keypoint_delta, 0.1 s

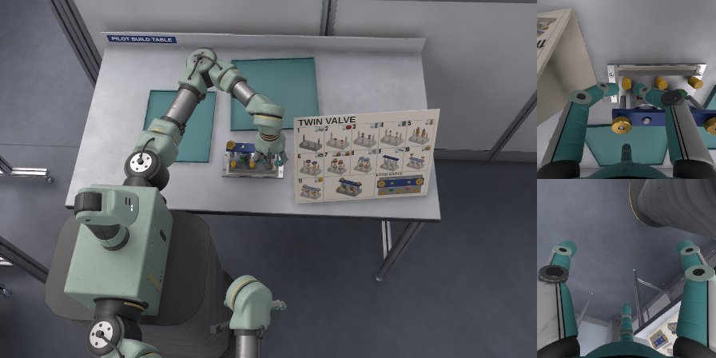R -60 1250 239, 0 100 0, 6 0 100, 142, tips 0 -82 147, 71 41 147, -71 41 147. L -19 1349 757, 0 100 0, -89 0 -45, 86, tips 0 20 148, 18 -11 147, -97 -56 127. Base. Camera 1436, -2 89 45, 100 2 0

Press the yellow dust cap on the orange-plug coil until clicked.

R500500500 L500500500510500505490500495t500488498i493504500m499499500 B500500500
